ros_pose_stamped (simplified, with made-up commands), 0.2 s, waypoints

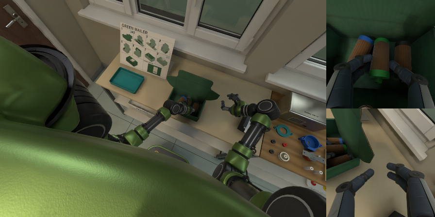R 572 -162 187, 63 44 -64, 76 -48 43, 28, tips 0 -23 146, 12 22 147, -12 22 147. L 499 40 46, 57 1 -82, 1 -100 0, 35, tips 0 26 145, 12 -26 146, -12 -26 147. Base. Camera 85 24 909, 35 17 -92, 43 -90 0
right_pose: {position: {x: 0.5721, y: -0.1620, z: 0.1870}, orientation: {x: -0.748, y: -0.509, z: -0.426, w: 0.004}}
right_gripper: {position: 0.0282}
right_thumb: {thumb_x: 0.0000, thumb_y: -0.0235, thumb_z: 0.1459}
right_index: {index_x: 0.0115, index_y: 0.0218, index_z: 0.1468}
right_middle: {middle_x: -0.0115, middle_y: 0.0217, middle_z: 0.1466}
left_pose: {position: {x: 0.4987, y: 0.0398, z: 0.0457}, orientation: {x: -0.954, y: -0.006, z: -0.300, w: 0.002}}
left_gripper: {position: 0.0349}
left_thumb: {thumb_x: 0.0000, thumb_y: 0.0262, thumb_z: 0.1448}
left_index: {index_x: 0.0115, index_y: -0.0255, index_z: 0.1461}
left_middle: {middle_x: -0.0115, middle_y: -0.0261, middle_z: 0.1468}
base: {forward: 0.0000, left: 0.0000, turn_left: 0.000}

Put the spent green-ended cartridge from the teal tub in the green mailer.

right_pose: {position: {x: 0.5718, y: -0.1620, z: 0.1871}, orientation: {x: -0.748, y: -0.509, z: -0.426, w: 0.004}}
right_thumb: {thumb_x: 0.0000, thumb_y: -0.0234, thumb_z: 0.1459}
right_index: {index_x: 0.0115, index_y: 0.0216, index_z: 0.1469}
right_middle: {middle_x: -0.0115, middle_y: 0.0212, middle_z: 0.1466}
left_pose: {position: {x: 0.4972, y: 0.0399, z: 0.0328}, orientation: {x: -0.954, y: -0.006, z: -0.300, w: 0.002}}
left_gripper: {position: 0.0200}
left_thumb: {thumb_x: 0.0000, thumb_y: 0.0168, thumb_z: 0.1423}
left_index: {index_x: 0.0115, index_y: -0.0169, index_z: 0.1442}
left_middle: {middle_x: -0.0115, middle_y: -0.0172, middle_z: 0.1446}
